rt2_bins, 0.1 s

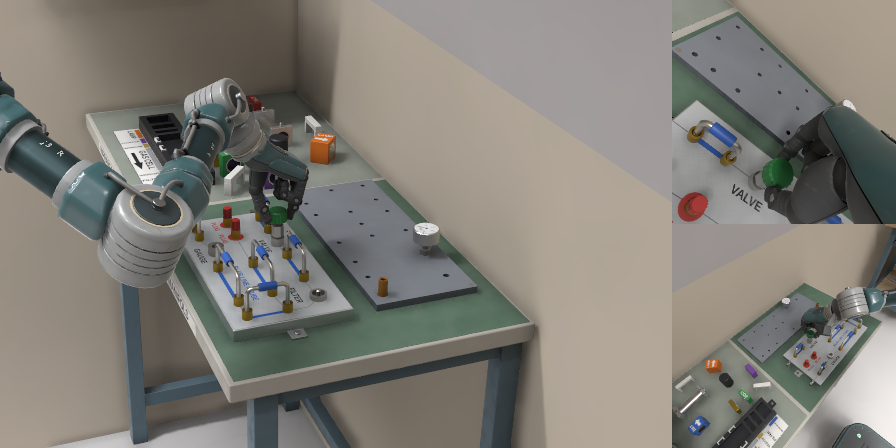R 541 -112 63, -1 -1 -100, 100 8 -1, 12, tips 15 28 124, 17 66 126, 7 44 63, -10 43 56, -22 41 51. Base. Camera 9 -1581 840, 35 82 -45, 92 -38 2

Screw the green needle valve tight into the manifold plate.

0 128 128 128 128 128 92 255 126 119 132 127 137 132 128 128 128 128 128 128 128 128 128 128 128 128
